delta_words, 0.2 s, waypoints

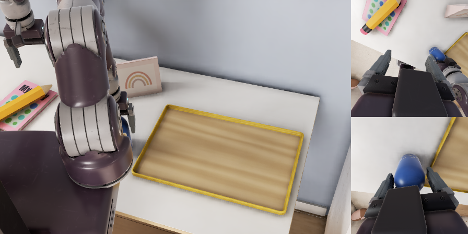R -244 970 892, -1 100 -2, 100 1 4, 89. L -441 776 979, 0 100 0, 100 0 -4, 94. Base. Camera 1053, -5 72 69, 100 7 0

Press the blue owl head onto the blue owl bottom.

R down 1 tipaway 0 open 4 L right 0 tipaway 0
